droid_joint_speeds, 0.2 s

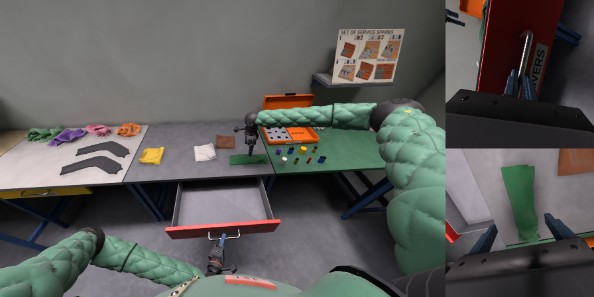R joints 86 43 -108 96 84 -69 -34, 795 -226 932, 0 0 -100, 100 -2 0, 100. L joints 33 30 -117 111 -57 -82 23, 374 -35 698, 89 -36 -29, -31 0 -95, 12. Torso joints 817. Base. Head -5 44. Camera 145 -10 1580, 71 -6 -70, -9 -100 0

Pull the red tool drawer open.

[0.00, 0.00, 0.00, 0.00, 0.00, 0.00, 0.00, 0.10, -0.02, 0.00, -0.01, 0.01, -0.02, -0.01, -0.01, 1.00, 0.000, 0.000, 0.000, 0.00, 0.00, 0.00]
